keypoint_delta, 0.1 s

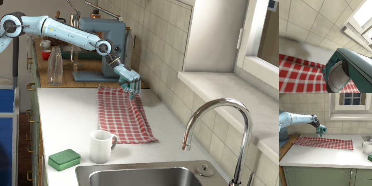R 34 642 1723, 9 100 -3, 96 -10 -26, 0, tips 25 52 96, 20 57 148, 7 52 88, -12 48 79, -26 46 71. Camera 711, 4 34 94, 99 -11 0

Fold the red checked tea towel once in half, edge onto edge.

R501497495510500496506498488t499501500i500501501m500500500r500500500l500500500
